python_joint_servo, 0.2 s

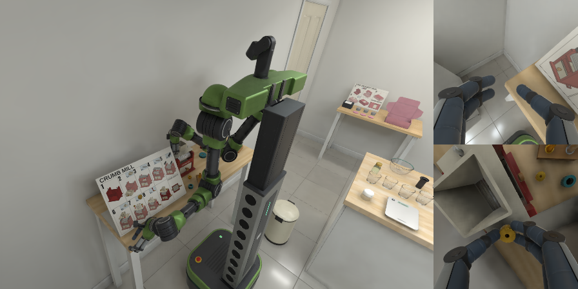R joints -52 21 105 -47 -105 -123, 456 119 175, 11 -3 -99, -90 42 -11, 15, tips 0 -16 144, 12 15 146, -12 18 146. L joints 101 -11 114 56 -107 41, 170 592 46, 41 50 -77, 78 -63 0, 32, tips 0 25 145, 12 -24 146, -12 -24 147. Torso joints 712. Base. Camera -421 886 981, 49 -69 -53, -76 -64 11
right.servo_j([-0.915, 0.375, 1.825, -0.817, -1.841, -2.154])
right.gripper.move(0.015)
right.move_thumb(0.000, -0.016, 0.144)
right.move_index(0.012, 0.015, 0.146)
right.move_middle(-0.012, 0.018, 0.146)
left.servo_j([1.754, -0.189, 1.982, 0.978, -1.871, 0.713])
left.gripper.move(0.032)
left.move_thumb(0.000, 0.025, 0.145)
left.move_index(0.012, -0.024, 0.146)
left.move_middle(-0.012, -0.024, 0.147)
torso.move(0.712)
base.move(0.000, 0.000, 0.000)

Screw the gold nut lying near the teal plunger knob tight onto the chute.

right.servo_j([-0.915, 0.373, 1.823, -0.814, -1.837, -2.155])
right.gripper.move(0.020)
right.move_thumb(0.000, -0.019, 0.144)
right.move_index(0.012, 0.019, 0.146)
right.move_middle(-0.012, 0.021, 0.146)
left.move_index(0.012, -0.025, 0.146)
